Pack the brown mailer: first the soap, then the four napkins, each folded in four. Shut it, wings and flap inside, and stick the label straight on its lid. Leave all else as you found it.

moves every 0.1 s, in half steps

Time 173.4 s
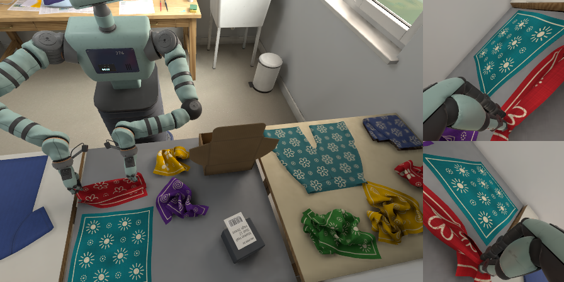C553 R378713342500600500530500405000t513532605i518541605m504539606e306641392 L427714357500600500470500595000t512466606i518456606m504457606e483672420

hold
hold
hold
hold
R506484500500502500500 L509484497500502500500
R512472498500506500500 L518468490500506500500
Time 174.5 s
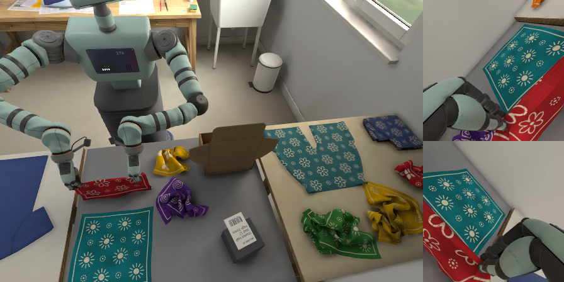C553 R384697340500600500519500402000t513532605i518541605m504539606e311633390 L435698349500600500481500598000t512466606i518456606m504457606e490663419

R509458495500506500500 L517460483500506500500
R504476499500504500500 L510476492
R498492501
hold
hold
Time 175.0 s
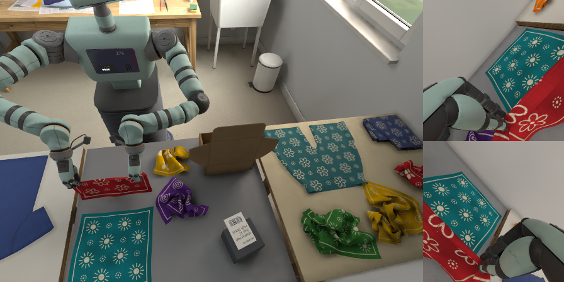C553 R385693339500600500516500401000t513532605i518541605m504539606e313630389 L436694348500600500483500599000t512466606i518456606m504457606e491660418

hold
hold
hold
hold
hold
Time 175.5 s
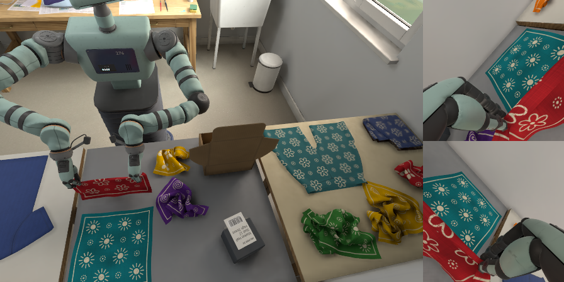C553 R385693339500600500516500401000t513532605i518541605m504539606e313630389 L437694348500600500483500599000t512466606i518456606m504457606e491660418

hold
hold
R499504503 L503508497
R499510503 L501518491
R499518503 L499528490
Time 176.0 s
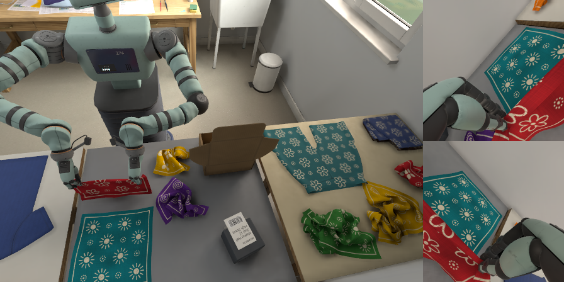C553 R385694339500600500516500401000t513532605i518541605m504539606e313631389 L436697346500600500483500599000t512466606i518456606m504457606e490661418

R499524503 L499534492
R499526509 L499534503
R498524518 L498530513e503510508
R496524531 L498524526
R493524541 L495522535
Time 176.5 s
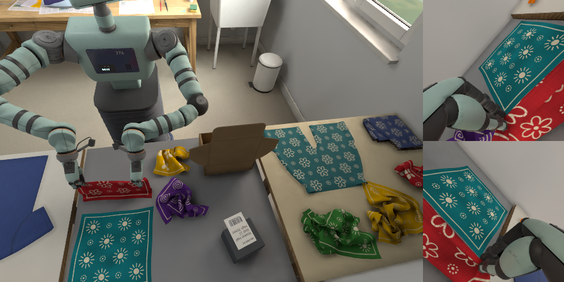C553 R385701342500600500516500401000t513532605i518541605m504539606e313635389 L436705348500600500483500599000t512466606i518456606m504457606e490665420

R493524541 L496522537
R494526538 L495524535
R495528534 L497524533
R494528532 L496524531
R495528534 L496524531
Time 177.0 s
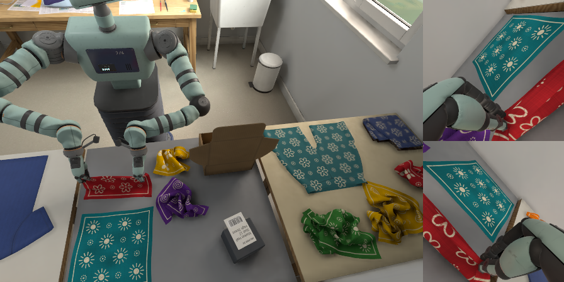C553 R383709352500600500516500401000t513532605i518541605m504539606e310640390 L435712357500600500483500599000t512466606i518456606m504457606e492670424

R495528534 L495524534
R494528532 L497522533
R494528532e501516502 L497522533
R496526531 L494522532
R495526534 L496522531
